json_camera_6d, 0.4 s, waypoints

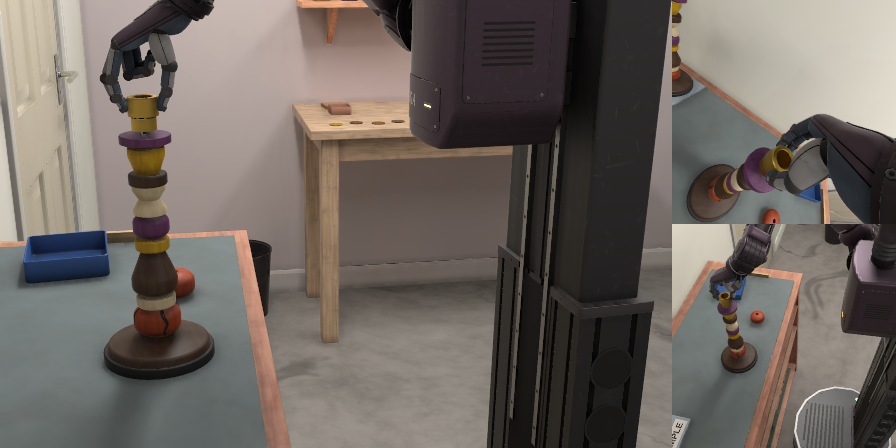R -222 -142 981, 0 95 31, -100 1 -2, 29, tips 14 20 104, 20 61 105, 5 62 105, -8 34 54, -18 33 48. Base. Camera 1359, 0 -95 -30
{"arm": {"position": [-0.222, -0.142, 0.981], "rotation": [0.023, 0.307, -0.952, -1.000, 0.010, -0.021], "gripper": 0.029, "thumb": [0.014, 0.020, 0.104], "index": [0.020, 0.061, 0.105], "middle": [0.005, 0.062, 0.105], "ring": [-0.008, 0.034, 0.054], "little": [-0.018, 0.033, 0.048]}, "base": [0.000, 0.000, 0.000]}

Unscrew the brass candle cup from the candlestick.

{"arm": {"position": [-0.223, -0.144, 0.981], "rotation": [0.799, 0.179, -0.575, -0.602, 0.247, -0.759], "gripper": 0.013, "thumb": [0.015, 0.046, 0.095], "index": [0.018, 0.046, 0.101], "middle": [0.005, 0.046, 0.100], "ring": [-0.008, 0.034, 0.051], "little": [-0.018, 0.033, 0.046]}, "base": [0.000, 0.000, 0.000]}
